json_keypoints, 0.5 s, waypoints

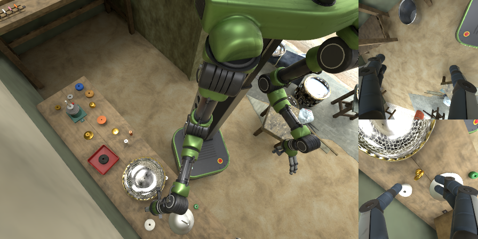R 388 -474 122, 0 0 -100, 7 100 0, 66, tips 0 -42 145, 12 41 147, -12 41 147. L 330 246 157, 43 4 -90, -90 -9 -43, 126, tips 0 75 145, 12 -74 147, -12 -74 147. Base. Camera 389 -473 1226, -37 18 -91, 25 96 9
{"right": {"points": [388.5, -474.1, 241.9, 384.8, -517.2, 121.9, 391.2, -431.1, 121.8], "thumb": [0.0, -42.4, 145.3], "index": [11.5, 41.0, 146.8], "middle": [-11.5, 41.1, 146.6]}, "left": {"points": [277.9, 241.1, 265.5, 263.9, 239.5, 125.7, 395.1, 252.5, 188.8], "thumb": [0.0, 75.2, 145.4], "index": [11.5, -74.1, 146.5], "middle": [-11.5, -74.1, 146.5]}, "base": [0.0, 0.0, 0.000]}

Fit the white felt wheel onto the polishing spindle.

{"right": {"points": [465.5, -539.6, 189.4, 461.9, -583.0, 69.4, 468.3, -496.1, 69.4], "thumb": [0.0, -43.0, 145.3], "index": [11.5, 41.3, 146.8], "middle": [-11.5, 41.2, 146.6]}, "left": {"points": [277.1, 240.3, 265.9, 263.2, 238.8, 126.1, 394.3, 251.8, 189.3]}}
